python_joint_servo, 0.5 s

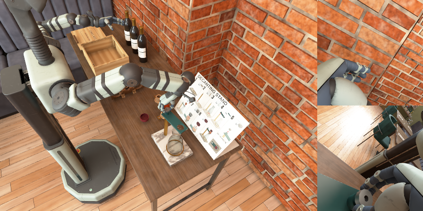R joints 122 18 -9 60 -48 -98 -137, 483 -334 271, 1 -1 -100, -98 22 -2, 21, tips 12 20 104, 20 53 105, 6 54 105, -8 34 49. L joints 141 103 51 130 23 5 -7, 485 270 421, 44 -88 -18, -90 -44 -2, 81, tips 13 10 103, 18 -89 104, 3 -89 105, -11 -90 102. Torso joints 825. Base. Camera 127 -876 1112, 31 54 -78, 87 -48 1
right.servo_j([2.123, 0.315, -0.158, 1.050, -0.844, -1.713, -2.388])
right.gripper.move(0.021)
right.move_thumb(0.012, 0.020, 0.104)
right.move_index(0.020, 0.053, 0.105)
right.move_middle(0.006, 0.054, 0.105)
right.move_ring(-0.008, 0.034, 0.049)
left.servo_j([2.459, 1.795, 0.895, 2.271, 0.394, 0.086, -0.119])
left.gripper.move(0.081)
left.move_thumb(0.013, 0.010, 0.103)
left.move_index(0.018, -0.089, 0.104)
left.move_middle(0.003, -0.089, 0.105)
left.move_ring(-0.011, -0.090, 0.102)
torso.move(0.825)
base.move(0.000, 0.000, 0.000)

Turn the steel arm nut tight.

right.servo_j([2.338, 0.589, -0.063, 1.335, -0.450, -1.281, -1.868])
right.gripper.move(0.006)
right.move_thumb(0.014, 0.029, 0.102)
right.move_index(0.019, 0.049, 0.103)
right.move_middle(0.005, 0.049, 0.103)
right.move_ring(-0.008, 0.035, 0.047)
left.servo_j([2.458, 1.791, 0.893, 2.269, 0.391, 0.087, -0.119])
